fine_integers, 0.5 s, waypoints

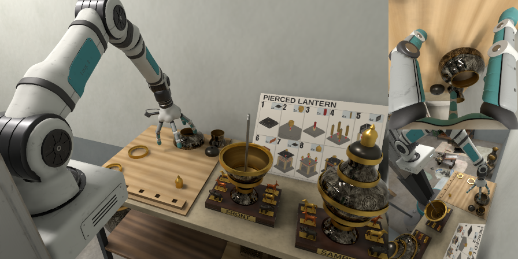R 710 53 69, 16 -13 -98, 77 -61 21, 154, tips 0 -85 147, 108 -35 134, 50 69 147, -50 69 147, -113 -36 129. Base. Camera -187 -435 641, 80 36 -48, 38 -92 -5
70999,5294,6910,26554,12889,1380,15426,0,-8512,14693,10791,-3484,13369,4998,6891,14677,-4989,6899,14664,-11251,-3634,12900,0,0,0

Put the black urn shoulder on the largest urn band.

70955,5246,4804,26578,12770,1229,15030,0,-8112,14693,11197,-3609,12963,4798,6641,14677,-4789,6649,14663,-11181,-3670,12943,10,18,3
